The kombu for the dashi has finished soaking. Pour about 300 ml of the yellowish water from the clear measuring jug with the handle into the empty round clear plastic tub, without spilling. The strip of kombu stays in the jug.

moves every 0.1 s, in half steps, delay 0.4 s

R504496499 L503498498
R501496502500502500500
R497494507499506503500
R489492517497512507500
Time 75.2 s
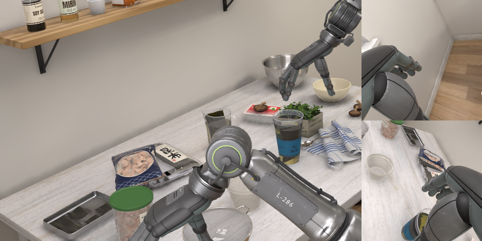C523 R578671673500600500400500501114t518487647i525624648m505625649r485625645l467623622e658567718 L481671481500600500600500499114t518513647i525376648m505376649r485375645l467377622e576663461

R482492527495522511500
R472490538492530513500
R465490545489538517500
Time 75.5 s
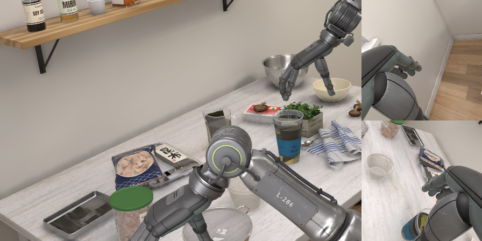C523 R578671673500600500400500501114t518487647i525624648m505625649r485625645l467623622e658567718 L481671481500600500600500499114t518513647i525376648m505376649r485375645l467377622e576663461

R460488553489542519500 L502498499
R459490554489544519500
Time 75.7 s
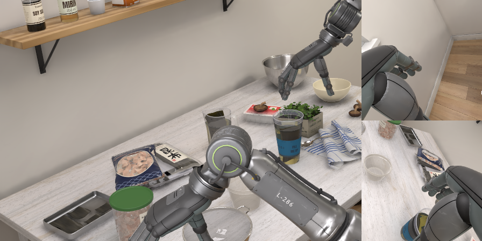C523 R577671675498600499400498505114t518487647i525624648m505625649r485625645l467623622e657566718 L481671481500600500600500499114t518513647i525376648m505376649r485375645l467377622e576663462

R460492555489544519500
R457492555487544520500
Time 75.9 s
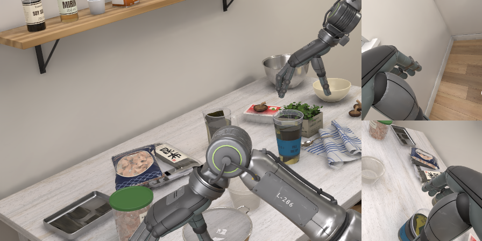C523 R574670677495600497401495514114t518487647i525624648m505625649r485625645l467623622e658567718 L481671481500600500600500499114t518513647i525376648m505376649r485375645l467377622e576663461

R457494555487546520500
R456496553490546521500
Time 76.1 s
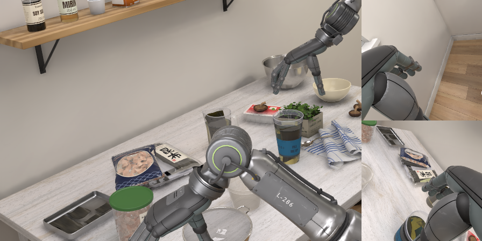C523 R570670682489599494404491525114t518487647i525624648m505625649r485625645l467623622e660571719 L481671481500600500600500499114t518513647i525376648m505376649r485375645l467377622e576663462

R458500552490546521500
R458502552490544521500
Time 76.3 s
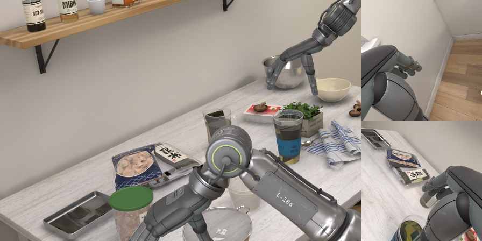C523 R566669686484598493408487537114t518487647i525624648m505625649r485625645l467623622e663576719 L481671481500600500600500499114t518513647i525376648m505376649r485375645l467377622e576663462

R457504550489544519500
R455506551489546519500
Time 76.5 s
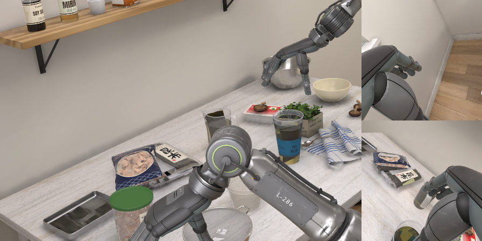C523 R562669690477597491414484549114t518487647i525624648m505625649r485625645l467623622e665583719 L481671481500600500600500499114t518513647i525376648m505376649r485375645l467377622e576663462

R455510549487546520500
R455512549487546520500
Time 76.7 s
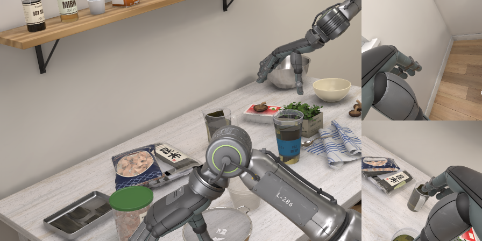C523 R558669695471595492422481560114t518487647i525624648m505625649r485625645l467623622e667592718 L481671481500600500600500499114t518513647i525376648m505376649r485375645l467377622e576663462

R455516549490546521500
R454518547490544521500
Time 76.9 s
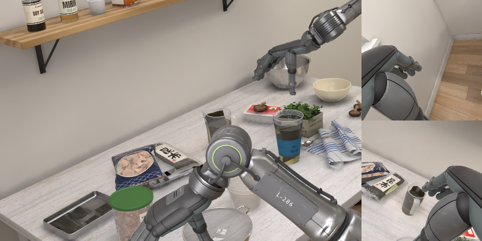C523 R554670699465593492431480570114t518487647i525624648m505625649r485625645l467623622e667601716 L481671481500600500600500499114t518513647i525376648m505376649r485375645l467377622e576663462

R456524546489544519500
R457528543489546519500
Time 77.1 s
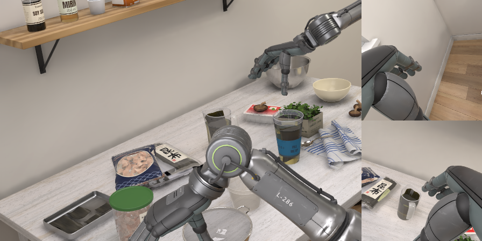C523 R550670703459591494442479579114t518487647i525624648m505625649r485625645l467623622e666610714 L481671481500600500600500499114t518513647i525376648m505376649r485375645l467377622e576663462

R458532542489546519500
R459538539490546521500
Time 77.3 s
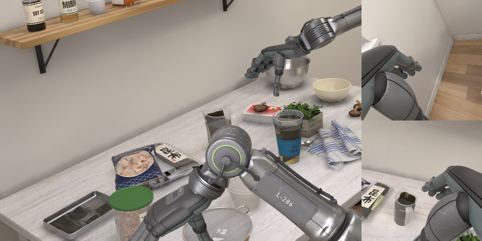C523 R545672708454589496453479586114t518487647i525624648m505625649r485625645l467623622e664620712 L481671481500600500600500499114t518513647i525376648m505376649r485375645l467377622e576663462

R461542535490546521500
R463548531489546519500
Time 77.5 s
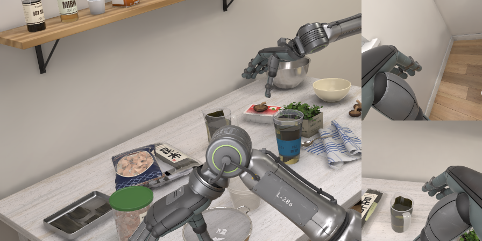C523 R541674712449586499465480592114t518487647i525624648m505625649r485625645l467623622e661628708 L481671481500600500600500499114t518513647i525376648m505376649r485375645l467377622e576663462

R466552528489546519500
R469556525489546519500
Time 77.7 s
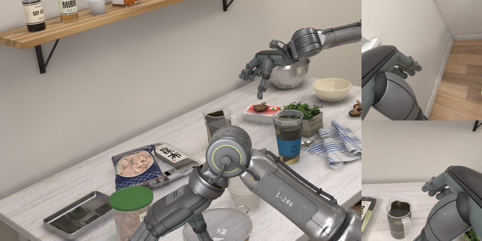C523 R538676715445583503478482596114t518487647i525624648m505625649r485625645l467623622e657637704 L481671481500600500600500499114t518513647i525376648m505376649r485375645l467377622e576663462

R473560520489546519500
R475562517489544519500
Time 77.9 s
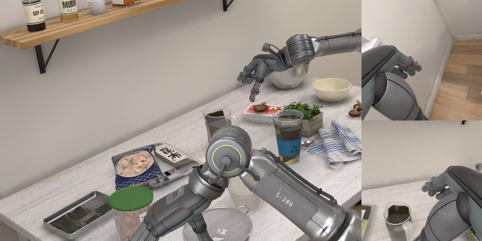C523 R534680719441580507491484598114t518487647i525624648m505625649r485625645l467623622e653645699 L481671481500600500600500499114t518513647i525376648m505376649r485375645l467377622e576663462

R479560509491540518500
R484554505493536514500
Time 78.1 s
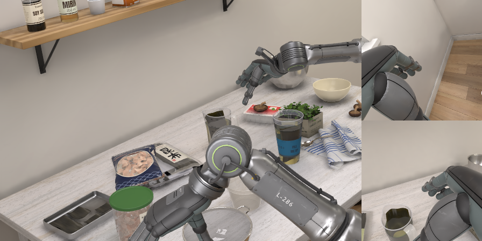C523 R531684721438577512504488599114t518487647i525624648m505625649r485625645l467623622e648652694 L481671481500600500600500499114t518513647i525376648m505376649r485375645l467377622e576663462

R491542501495528511500
R496528501496520508500
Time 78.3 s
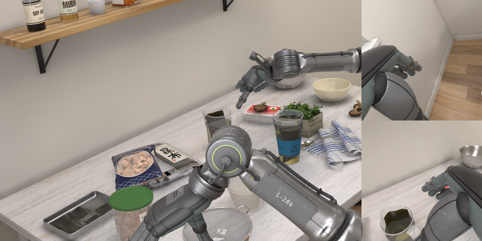C523 R528689723436574517517492598114t518487647i525624648m505625649r485625645l467623622e643657689 L481671481500600500600500499114t518513647i525376648m505376649r485375645l467377622e576663462

R499516498497512507500
hold
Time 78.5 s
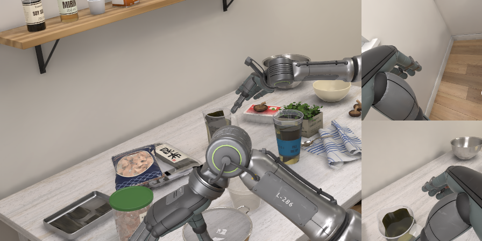C523 R527694724434572522528496596114t518487647i525624648m505625649r485625645l467623622e639661684 L481671481500600500600500499114t518513647i525376648m505376649r485375645l467377622e576663462

hold
R502498499500502500500
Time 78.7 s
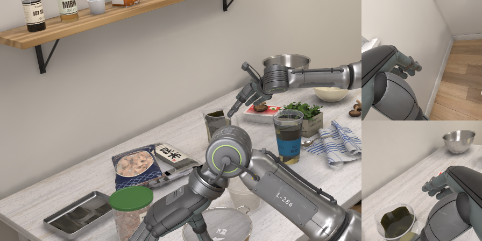C523 R526698725434570526535499593114t518487647i525624648m505625649r485625645l467623622e637664682 L481671481500600500600500499114t518513647i525376648m505376649r485375645l467377622e576663462

hold
hold
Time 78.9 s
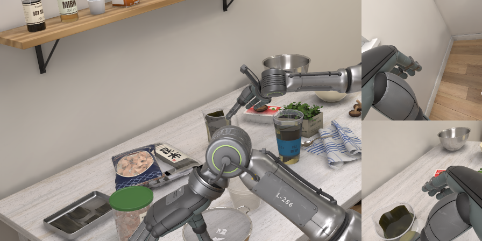C523 R525699725434569528538500592114t518487647i525624648m505625649r485625645l467623622e636664681 L481671481500600500600500499114t518513647i525376648m505376649r485375645l467377622e576663462

R499500498
R487512502500498500500t500503501i500496501m500496500r500496500l500497501
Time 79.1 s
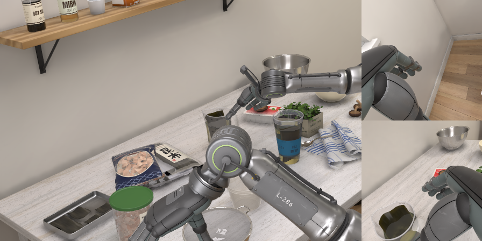C523 R525699725433569528539500592114t518487647i525624648m505625649r485625645l467623622e636664680 L481671481500600500600500499114t518513647i525376648m505376649r485375645l467377622e576663462

R471528507t500505501i500495501m500495500r500495500l500497502
R454548514500496500500i500495500m500495500r500495500
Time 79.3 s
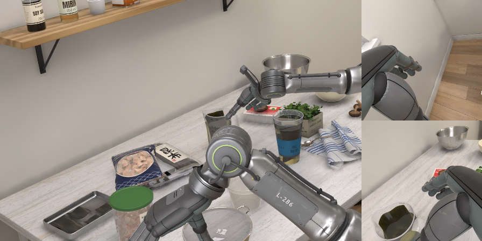C523 R525699725434569528539500592114t518487647i525624648m505625649r485625645l467623622e636664680 L481671481500600500600500499114t518513647i525376648m505376649r485375645l467377622e576663462

R442560517t500505500i500496500m500495500r500495500
R439564516t500508501m500498500l500497502
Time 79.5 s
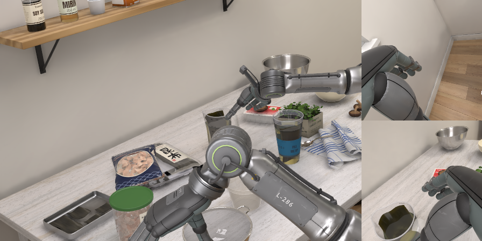C523 R525699725434569528539500592114t518487647i525624648m505624649r485625645l467623623e635665680 L481671481500600500600500499114t518513647i525376648m505376649r485375645l467377622e576663462

R445558515500498500500t500501500m500499500r500499500l500501500
R460542512t500499500m500499500l500498501
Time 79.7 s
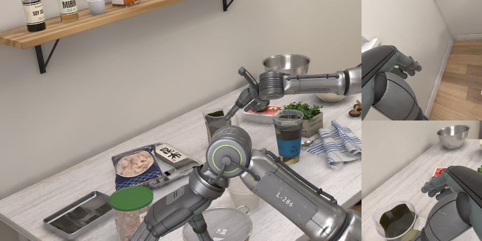C523 R523702726434569528539500592110t518491648i525619649m505620649r485621645l467620624e632665678 L481671481500600500600500499114t518513647i525376648m505376649r485375645l467377622e576663462

R474526508
R488512503
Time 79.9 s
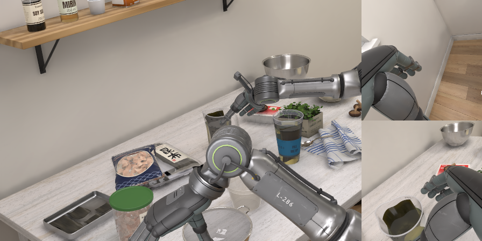C523 R517707728433570527538500593104t518495648i525617649m505618649r485618645l467620624e626666676 L481671481500600500600500499114t518513647i525376648m505376649r485375645l467377622e576663462

hold
hold
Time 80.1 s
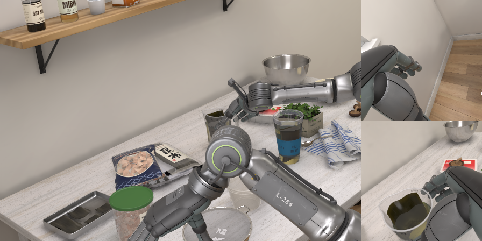C523 R513712729433570526537500593102t518496648i525616649m505617649r485617645l467619625e622667674 L481671482500600500600500499114t518513647i525376648m505376649r485375645l467377622e576663462

hold
hold
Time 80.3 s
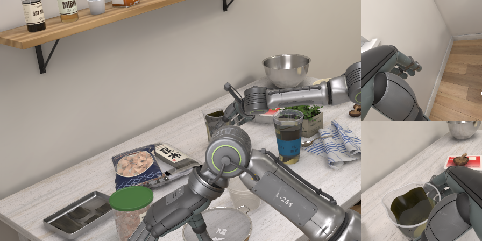C523 R511715730433570526537500593103t518495648i525616649m505617649r485617645l466618625e620667673 L481671482500600500600500499114t518513647i525376648m505376649r485375645l467377622e576663462

hold
R502496499
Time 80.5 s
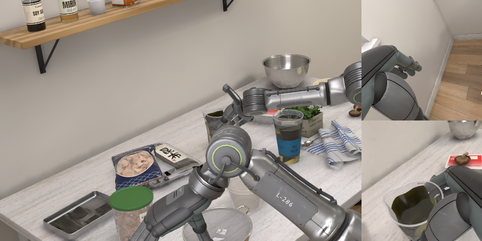C523 R510715730433570526537500593103t518495648i525616649m505617649r485617645l466617625e619667673 L481671481500600500600500499114t518513647i525376648m505376649r485375645l467377622e576663462

R503494498
hold
R503494498
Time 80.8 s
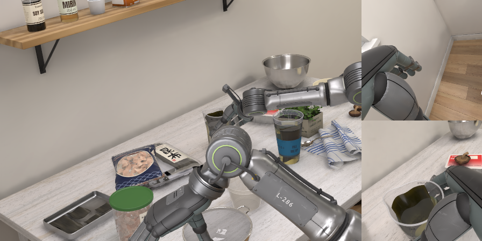C523 R510715730433570526537500593103t518495648i525616649m505617649r485617645l466617625e619667673 L481671481500600500600500499114t518513647i525376648m505376649r485375645l467377622e576663462

hold
hold
Rt500502500i500497500m500496500r500497500l500499500
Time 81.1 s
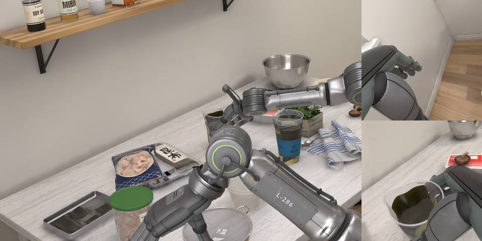C523 R510715730433570526537500593103t518495648i525616649m505617649r485617645l466617625e619667673 L481671481500600500600500499114t518513647i525376648m505376649r485375645l467377622e576663462

Rt500504500i500496500m500495500r500495500l501498501
Ri500496500m500495500r500495500l501500500
Rt500504500i500496500m500495500r500495500l500501500
Rt500504500i500496500m500495500r500495500l500498501
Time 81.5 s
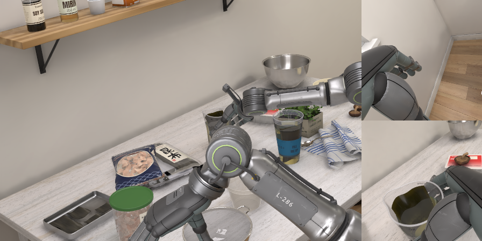C523 R510715730433570526537500593103t518495648i525616649m505616649r485617645l466617625e619667673 L481671481500600500600500499114t518513647i525376648m505376649r485375645l467377622e576663462

Ri500496500m500495500r500495500l500496502
Rt500503500i500496500m500495500r500495500l500497501
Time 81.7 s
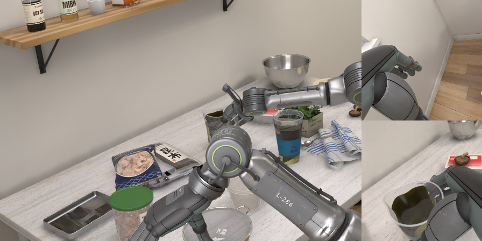C523 R510715730433570526537500593096t518498648i525613649m505612649r485613645l467616626e619667673 L481671481500600500600500499114t518513647i525376648m505376649r485375645l467377622e576663462

Rt500503500i500496500m500495500r500495500l500496502
Rt500503500i500496500m500499500r500495500l500495502
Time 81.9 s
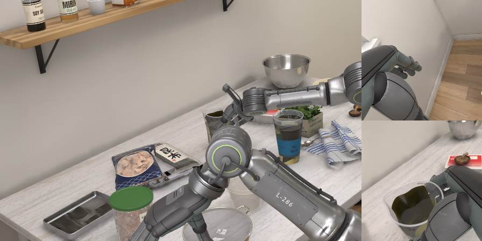C523 R510715730433570526537500593091t518500648i525610649m505609649r485610645l467617626e619667673 L481671481500600500600500499114t518513647i525376648m505376649r485375645l467377622e576663462

Rt500503500i500496500m500501500r500495500l500495502
Rt500498500i500496500r500495500
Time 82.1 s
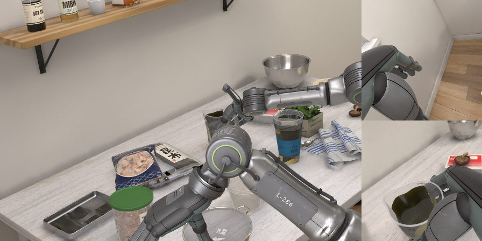C523 R510715730433570526537500593086t518503648i525607649m505606649r485607645l467614627e619667673 L481671481500600500600500499114t518513647i525376648m505376649r485375645l467377622e576663462

Rt500499500i501500500m500499500r500498500l500495500
Rt500512500i500494500m500496500l500496500
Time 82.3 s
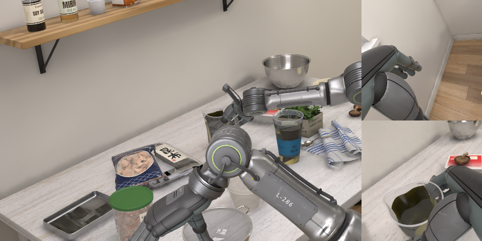C523 R510715730433570526537500593082t518504648i525605649m505605649r485604645l467610629e619667673 L481671482500600500600500499114t518513647i525376648m505376649r485375645l467377622e576663462

Rt501526499i500488500m500492500r500497500
Rt501534496i499483499m500490499r500496500l500499500
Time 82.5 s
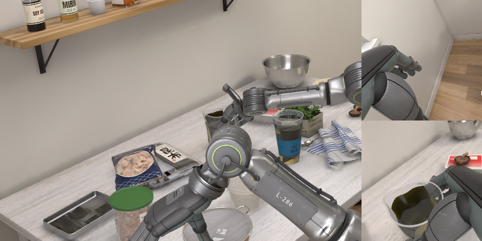C523 R510715730433570526537500593081t518505648i525603649m505606649r485601645l467607630e619667673 L481671482500600500600500499114t518513647i525376648m505376649r485375645l467377622e576663462

Rt502534496i499482499m500490499l500498500
Rt502534496m500489499l500497500
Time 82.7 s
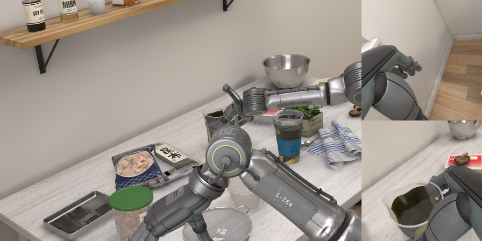C523 R510715730433570526537500593082t518504648i525603649m505605649r485600645l468603630e619667673 L481671482500600500600500499114t518513647i525376648m505376649r485375645l467377622e576663462

Ri500481498
hold
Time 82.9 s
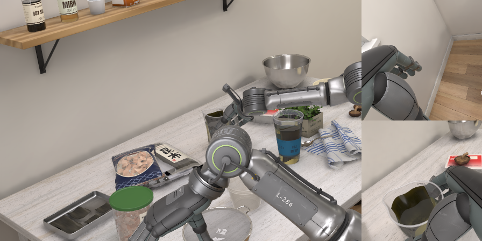C523 R510715730433570526537500593077t518507648i525602649m505604649r485600645l467602630e619667673 L481671481500600500600500499114t518513647i525376648m505376649r485375645l467377622e576663462

hold
R502488496
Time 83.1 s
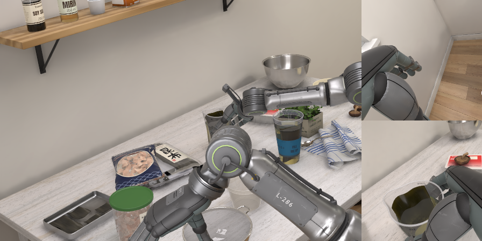C523 R510715730433570527537500593076t518508648i525602649m505604649r485600645l468600630e619667673 L481671481500600500600500499114t518513647i525376648m505376649r485375645l467377622e576663462

R503478493
R504460488
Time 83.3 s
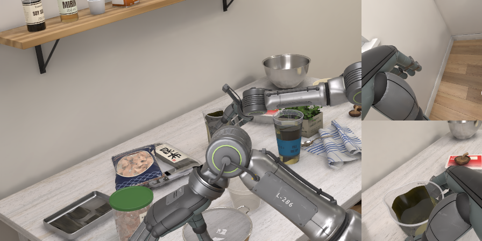C523 R510715730433570527537500593076t518508648i525602649m505604649r485600645l467599630e619667673 L481671481500600500600500499114t518513647i525376648m505376649r485375645l467377622e576663462

R506438479500498500500
R509420463502490499500
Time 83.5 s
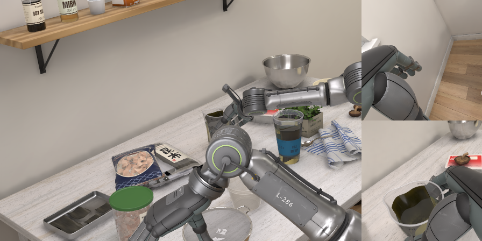C523 R510715730433570527537500593076t518508648i525602649m505604649r485600645l467599630e619667673 L481671481500600500600500499114t518513647i525376648m505376649r485375645l467377622e576663462

R514408445502480499500
R519414427501468497500
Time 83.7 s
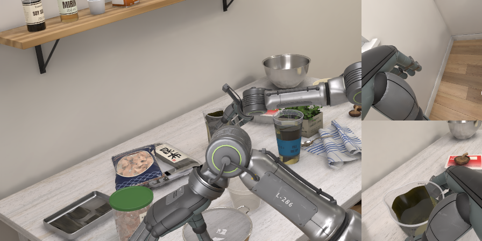C523 R510714729433570526537500593076t518508648i525602649m504604649r485600645l467599630e620667673 L481671482500600500600500499114t518513647i525376648m505376649r485375645l467377622e576663462

R522426414501458497500
R523442408501452497500
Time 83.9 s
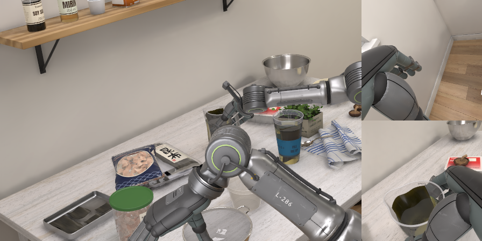C523 R511710728433570526537500593076t518508648i525602649m504604649r485600645l467599630e622666675 L481671482500600500600500499114t518513647i525376648m505376649r485375645l467377622e576663462

R522458406501450497500
R521470409501448497500
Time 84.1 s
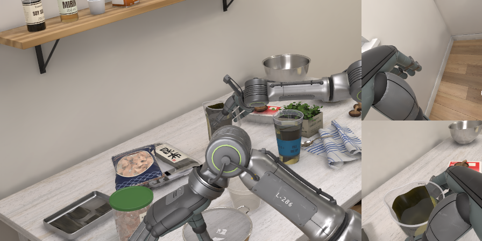C523 R512703723433570523532500595076t518508648i525602649m504604649r485600645l467599630e626666677 L481671481500600500600500499114t518513647i525376648m505376649r485375645l467377622e576663461

R519476413502448499500
R520480417502448499500
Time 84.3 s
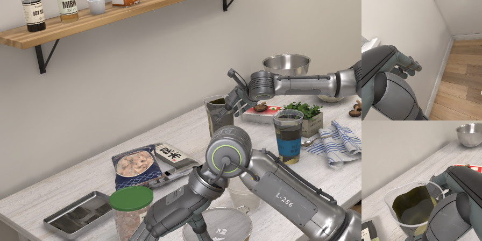C523 R513697716431571515521499598076t518508648i525602649m504604649r485600645l467599630e632665679 L481671481500600500600500499114t518513647i525376648m505376649r485375645l467377622e576663461

R518484419501448497500
R519484420501446497500
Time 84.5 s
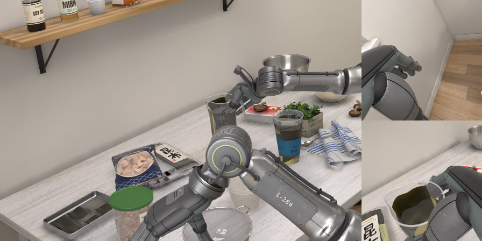C523 R515695709430572506508499600076t518508648i525602649m504604649r485600645l467599630e637665680 L481671481500600500600500499114t518513647i525376648m505376649r485375645l467377622e576663462

R517484421501446497500
R517484421501448497500
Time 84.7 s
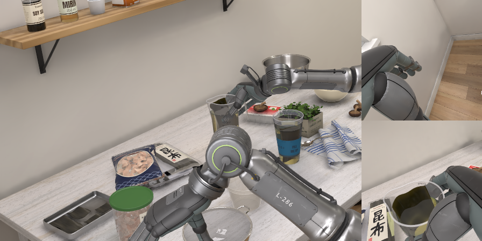C523 R516693702431572497494498600076t518508648i525602649m504604649r485600645l467599630e642664681 L481671481500600500600500499114t518513647i525376648m505376649r485375645l467377622e576663462

R517486421501448497500
R517488421501448497500
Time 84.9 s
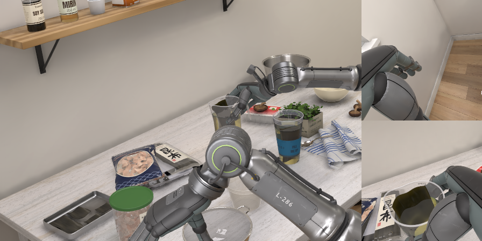C523 R518693695433573487480498598076t518508648i525602649m504604649r485600645l467599630e646663683 L481671481500600500600500499114t518513647i525376648m505376649r485375645l467377622e576663462

R518488419500448500500
R517488417500448500500
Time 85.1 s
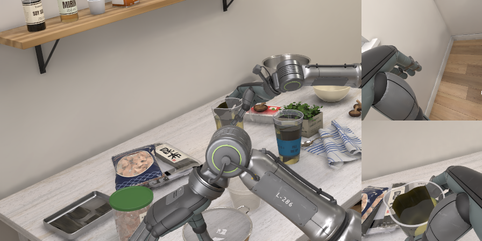C523 R519692689436574478466498594076t518508648i525602649m504604649r485600645l467599630e649662685 L481671482500600500600500499114t518513647i525376648m505376649r485375645l467377622e576663462

R519488416501448497500
R518484411501448497500
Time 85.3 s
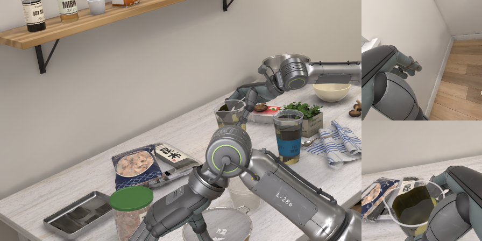C523 R520692682440574470453499588076t518508648i525602649m504604649r485600645l467599630e651660686 L481671482500600500600500499114t518513647i525376648m505376649r485375645l467377622e576663462

R520482407501448497500
R520484403501450497500
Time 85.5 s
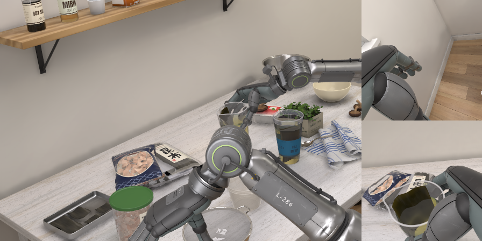C523 R522691676445575462441499581076t518508648i525602649m504604649r485600645l467599630e653659687 L481671481500600500600500499114t518513647i525376648m505376649r485375645l467377622e576663462

R520486403502454499500
R519492409500460500500
